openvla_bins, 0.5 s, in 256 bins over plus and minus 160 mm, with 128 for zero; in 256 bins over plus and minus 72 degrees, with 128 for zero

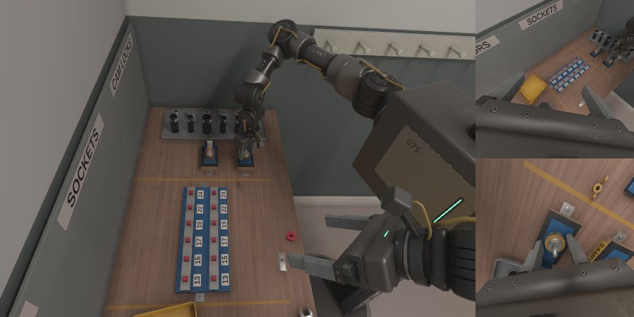R 33 -20 1180, -8 65 76, -74 47 -48, 45. L 124 127 457, -71 6 70, 65 -32 68, 110. Base. Camera 935, 7 -65 -76

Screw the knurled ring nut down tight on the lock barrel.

128 128 128 128 128 128 66 128 128 128 128 128 128 255 128 128 128
